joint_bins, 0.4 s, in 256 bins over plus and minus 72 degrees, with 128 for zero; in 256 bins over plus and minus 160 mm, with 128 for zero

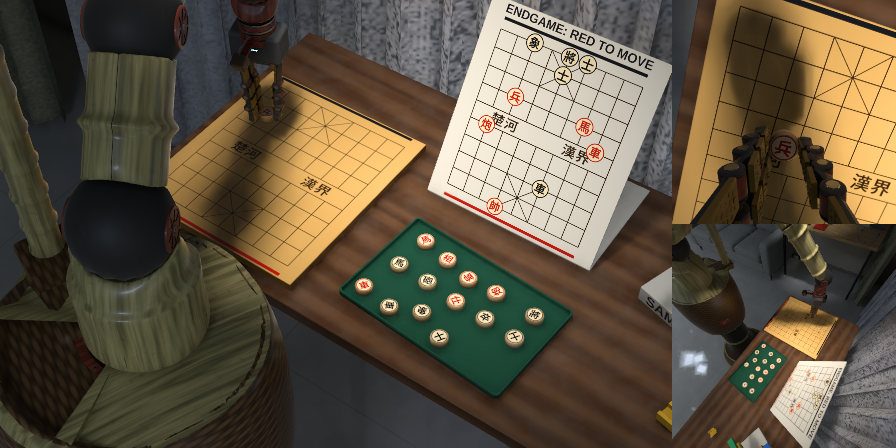R joints -50 43 34 67 0 36 9, 456 507 99, 0 -1 -100, 66 -75 1, 27. Torso joints 363. Base. Camera -164 -852 1449, 32 58 -75, 86 -51 -3

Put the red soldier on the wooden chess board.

126 135 127 123 127 129 129 0 128 128 128 128
